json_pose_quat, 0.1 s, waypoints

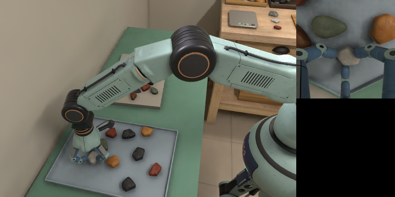R 645 65 18, 0 0 -100, -18 98 0, 34, tips 0 -25 132, 22 12 133, -21 12 132. Base. Camera 388 532 765, 9 -72 -69, -99 -11 -1
{"arm": {"position": [0.645, 0.065, 0.018], "rotation": [0.002, 0.088, -0.996, 0.000], "gripper": 0.034, "thumb": [0.000, -0.025, 0.132], "index": [0.022, 0.012, 0.133], "middle": [-0.021, 0.012, 0.132]}, "base": [0.000, 0.000, 0.000]}

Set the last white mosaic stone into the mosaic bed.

{"arm": {"position": [0.645, 0.065, 0.039], "gripper": 0.019, "thumb": [0.000, -0.022, 0.131], "index": [0.017, 0.010, 0.130], "middle": [-0.018, 0.010, 0.130]}}
